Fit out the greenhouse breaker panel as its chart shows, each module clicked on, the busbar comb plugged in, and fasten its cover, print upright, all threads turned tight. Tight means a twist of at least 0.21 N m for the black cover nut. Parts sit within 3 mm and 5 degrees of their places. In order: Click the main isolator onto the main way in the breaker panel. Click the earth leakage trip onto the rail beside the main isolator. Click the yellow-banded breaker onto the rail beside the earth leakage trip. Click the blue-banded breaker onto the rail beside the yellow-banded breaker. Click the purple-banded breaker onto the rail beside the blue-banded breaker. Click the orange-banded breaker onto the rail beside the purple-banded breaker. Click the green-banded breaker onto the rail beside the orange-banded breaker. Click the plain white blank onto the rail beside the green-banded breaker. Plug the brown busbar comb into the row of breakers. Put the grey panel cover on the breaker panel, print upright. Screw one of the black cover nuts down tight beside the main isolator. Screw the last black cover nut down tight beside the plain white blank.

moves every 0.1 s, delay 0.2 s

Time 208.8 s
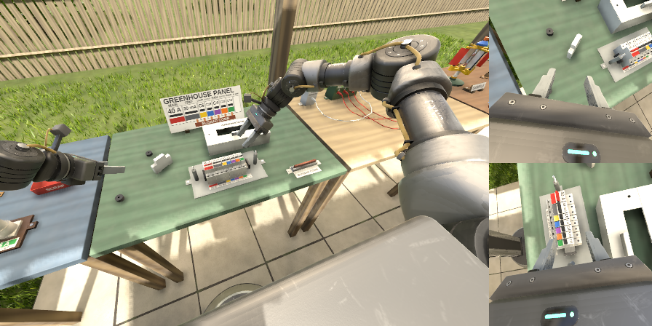C548 R501610380439577479467499594056e585533351 L403601341519576562595500470056e354525254 E480549

B502500490
B498500476
L505495492 B499500459
R504500500 B499500446
R501506507499501500500 L500505509 B500500436
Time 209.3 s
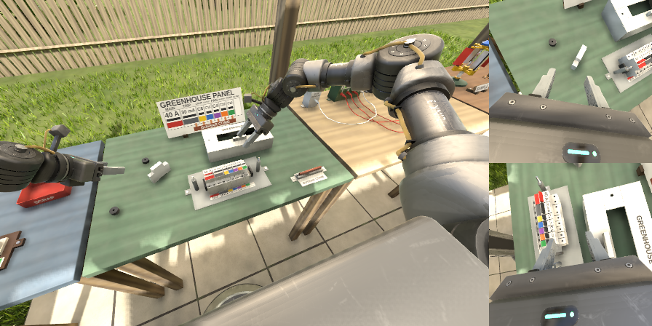C548 R501609380439577479467499594056e590533348 L403601341520576562595500469056e356525254 E480549

R499506507 L499506508 B501500430
B501500428
L503496496 B500500431
B499500438
B499500448
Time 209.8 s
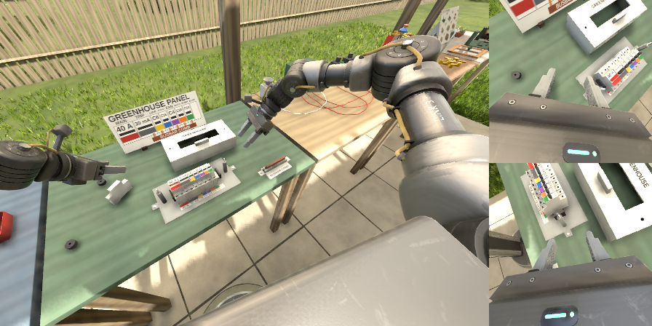C548 R502610380439577479468500595056e590533346 L403602341520577561595500469056e356525255 E480549

L497502501 B500500462
R496501501 B501500478
L497500498
R498499498 L498499497
hold
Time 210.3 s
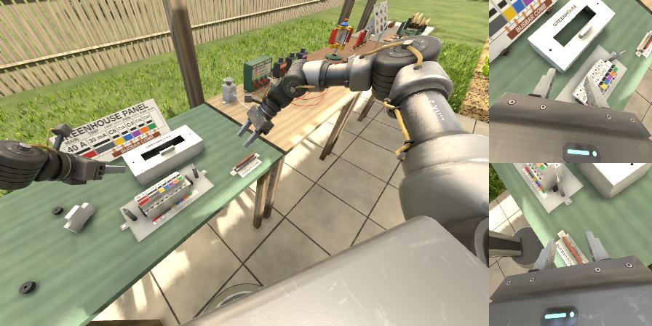C548 R501610380439576479468500595056e586533349 L403602342519577561595500469056e355525251 E480549

hold
hold
E501500
E514500
E542500
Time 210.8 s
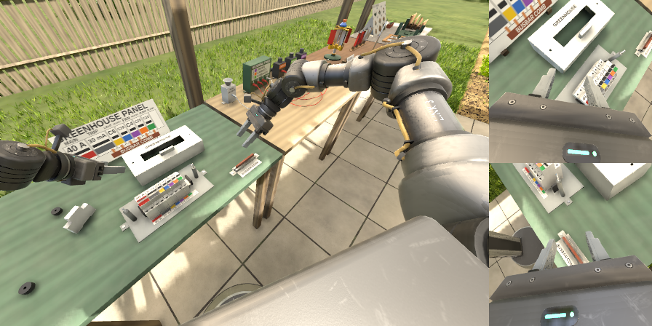C548 R501610380439577479468499595056e586533349 L403601341520577561595500469056e355525252 E480549

E575500
E602500
E612500
E601500
E573500
